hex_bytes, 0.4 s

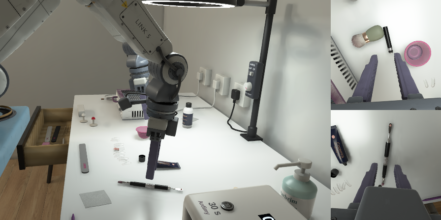R -16 335 587, -10 99 1, -13 -1 -99, 32. L -49 324 956, 20 98 0, -7 1 -100, 32. Camera 1136, 1 30 95, 100 -5 0

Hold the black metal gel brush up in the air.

80080581E80080080099083A81586E7F98107FB99A
